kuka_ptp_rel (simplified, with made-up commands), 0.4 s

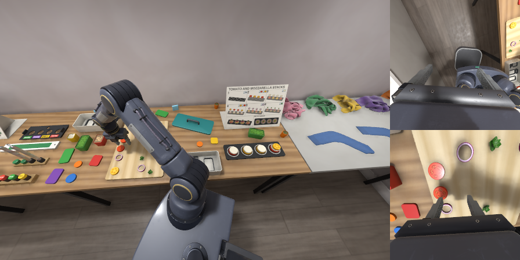R joints 5 49 -14 77 -12 51 62, 553 -325 847, -1 0 -100, -93 -36 1, 59. L joints 68 -14 65 81 -8 103 -5, 335 271 1249, 0 0 -100, 0 -100 0, 110. Torso joints 517. Base. Head -70 52. Camera -2 -71 1523, 21 -58 -79, -94 -34 0

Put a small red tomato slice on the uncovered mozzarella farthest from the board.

R: PTP_REL {A1 0.14, A2 9.06, A3 0.68, A4 -10.65, A5 1.05, A6 1.99, A7 1.09}
L: PTP_REL {A1 -0.13, A2 -0.14, A3 -0.27, A4 0.05, A5 0.11, A6 -0.01, A7 -0.12}
